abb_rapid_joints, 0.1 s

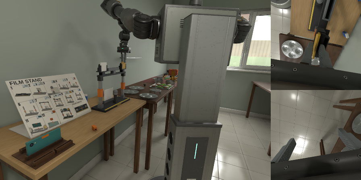R joints 116 30 -116 99 -74 20 157, 543 -250 369, 0 0 -100, 0 100 0, 110. L joints -54 144 39 96 -60 25 116, 546 373 354, -1 0 -100, 47 88 0, 17. Torso joints 856. Camera -786 327 417, 97 -5 -23, -4 -100 4
T_ROB_R: MoveAbsJ [115.9,29.9,-116.0,98.9,-74.3,20.1,156.6], vmax, fine, tool0;
T_ROB_R: g_MoveTo 110.0;
T_ROB_L: MoveAbsJ [-54.1,143.8,38.7,96.4,-59.5,25.3,115.9], vmax, fine, tool0;
T_ROB_L: g_MoveTo 16.8;
Set_torso [856.4];

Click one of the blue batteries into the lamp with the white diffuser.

T_ROB_R: MoveAbsJ [115.9,29.9,-116.0,99.0,-74.3,20.1,156.8], vmax, fine, tool0;
T_ROB_L: MoveAbsJ [-51.8,142.5,38.3,97.9,-60.6,25.5,116.2], vmax, fine, tool0;
